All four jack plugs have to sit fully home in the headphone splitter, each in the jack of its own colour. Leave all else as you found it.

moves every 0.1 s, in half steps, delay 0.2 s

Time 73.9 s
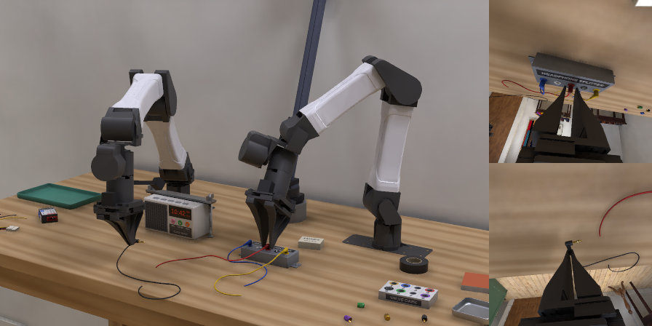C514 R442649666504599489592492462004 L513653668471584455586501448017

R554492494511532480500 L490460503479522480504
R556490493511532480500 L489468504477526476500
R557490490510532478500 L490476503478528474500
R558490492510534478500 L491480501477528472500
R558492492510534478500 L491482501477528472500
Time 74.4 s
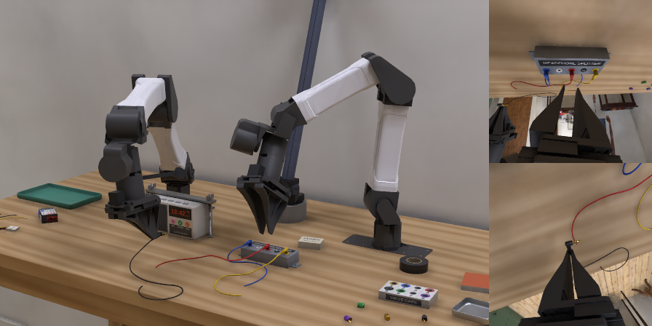C514 R455646665519598494576482437004 L512645670476581447574480436021

R556492493511532480500 L489484502477526472500
R555494496513532479500 L489486502478526474500
R558492496513534479500 L488488500475528473500
R558490496512534477500 L488488500475528473500
R557482495509534479500 L489488502475528473500
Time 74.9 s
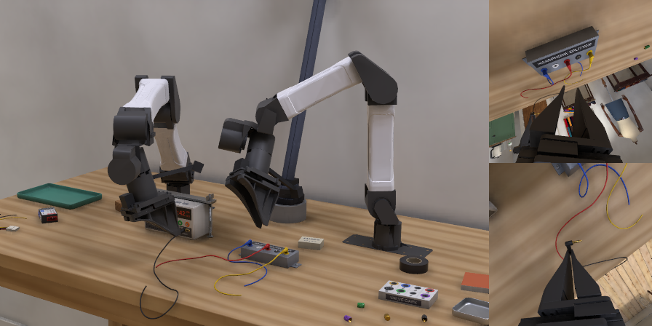C514 R467644663534594495551478417004 L510641670480575437551453428021

R556472493507532480500 L489488502478526474500
R558468492506532478500 L488488500477526472500
R559470491506532478500 L487490501475528473500
R559474494506534478500 L487490501475528473500
R554476494507532480500 L487492501476528475500
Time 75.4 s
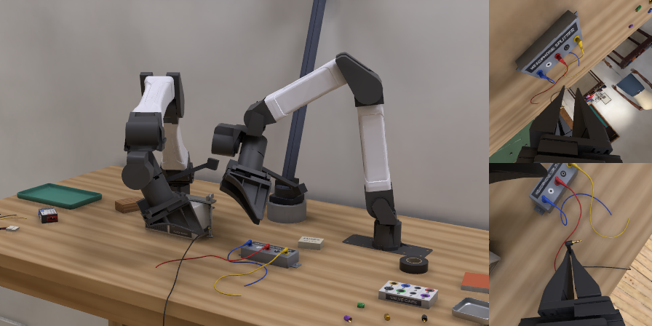C514 R479642662547588493525479405004 L508639670481568429525433430021

R545478497506526483500 L487492501476528475500
R536478495504520486500 L485492502476528475500
R527482498501514490500 L487496501475526473500
R521484500499510491500 L490500499476526470500
R514486501 L490500499476528470500
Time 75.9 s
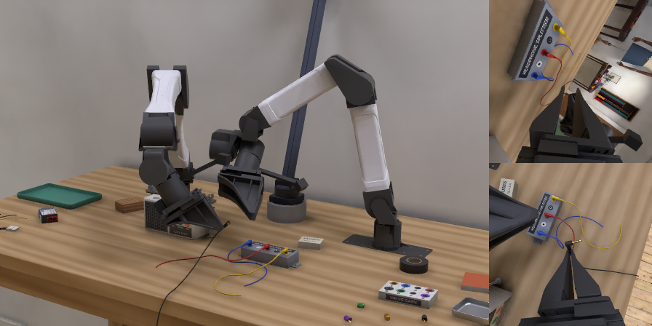C514 R490639660556582486499483401004 L504637670477557421492418443021

L490498499475528473500
L488498500475528473500
L490498499475526473500
L489498497475526473500
L489498497475526473500
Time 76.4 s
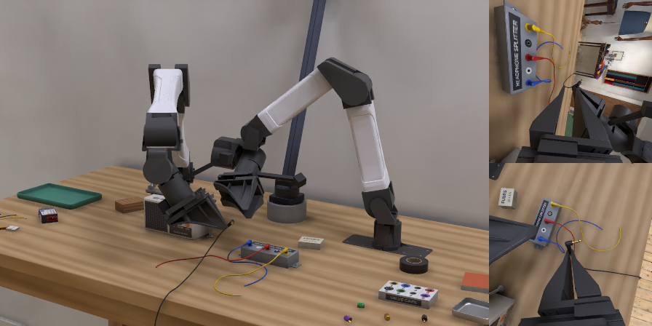C514 R491639660557581485497484401004 L502636670471549418465414462021

L488496495475528473500
L488492495476528475500
L488488491477528476500
L487486489476526479500
L487488485480522482500
